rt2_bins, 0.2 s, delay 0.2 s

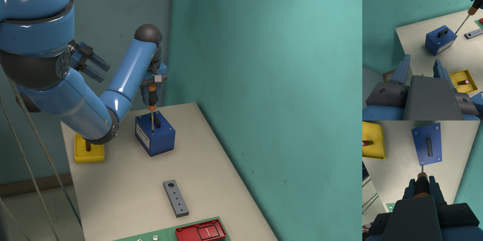R 420 169 248, 9 0 -100, 98 17 8, 30. L 313 403 211, 74 -37 -56, -51 -86 -10, 55. Base. Camera 65 -897 1076, 31 71 -63, 94 -34 9

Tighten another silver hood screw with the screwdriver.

0 128 128 126 121 130 215 254 128 128 128 128 128 128 107 128 128 128
